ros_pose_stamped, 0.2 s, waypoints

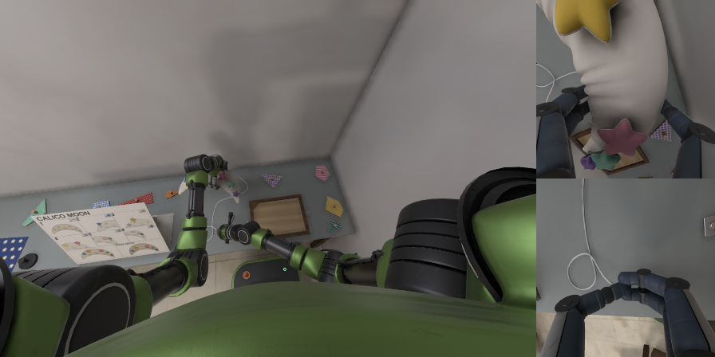R 330 165 40, 24 25 -94, -10 -96 -28, 0, tips 0 -2 127, 12 0 130, -12 0 129. L 568 159 158, 2 1 -100, 85 -53 1, 84, tips 0 51 145, 12 -52 146, -12 -50 147. Base. Head -8 62. Camera 97 -8 987, 46 -7 -88, -14 -99 0
right_pose: {position: {x: 0.3298, y: 0.1651, z: 0.0399}, orientation: {x: -0.982, y: 0.066, z: -0.111, w: 0.135}}
right_gripper: {position: 0.0000}
right_thumb: {thumb_x: 0.0000, thumb_y: -0.0020, thumb_z: 0.1269}
right_index: {index_x: 0.0115, index_y: -0.0003, index_z: 0.1295}
right_middle: {middle_x: -0.0115, middle_y: 0.0001, middle_z: 0.1292}
left_pose: {position: {x: 0.5678, y: 0.1585, z: 0.1579}, orientation: {x: 0.874, y: 0.486, z: 0.009, w: 0.000}}
left_gripper: {position: 0.0845}
left_thumb: {thumb_x: 0.0000, thumb_y: 0.0507, thumb_z: 0.1451}
left_index: {index_x: 0.0115, index_y: -0.0522, index_z: 0.1464}
left_middle: {middle_x: -0.0115, middle_y: -0.0495, middle_z: 0.1465}
base: {forward: 0.0000, left: 0.0000, turn_left: 0.000}
head: {pan: -0.139, tilt: 1.082}

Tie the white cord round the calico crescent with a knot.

right_pose: {position: {x: 0.3298, y: 0.1652, z: 0.0398}, orientation: {x: -0.983, y: 0.066, z: -0.111, w: 0.134}}
right_gripper: {position: 0.0004}
right_thumb: {thumb_x: 0.0000, thumb_y: 0.0088, thumb_z: 0.1190}
right_index: {index_x: 0.0115, index_y: -0.0093, index_z: 0.1232}
right_middle: {middle_x: -0.0115, middle_y: -0.0090, middle_z: 0.1230}
left_pose: {position: {x: 0.5595, y: 0.1553, z: 0.1011}, orientation: {x: 0.874, y: 0.486, z: 0.004, w: 0.001}}
left_gripper: {position: 0.0697}
left_thumb: {thumb_x: 0.0000, thumb_y: 0.0255, thumb_z: 0.1424}
left_index: {index_x: 0.0115, index_y: -0.0292, index_z: 0.1454}
left_middle: {middle_x: -0.0115, middle_y: -0.0267, middle_z: 0.1446}
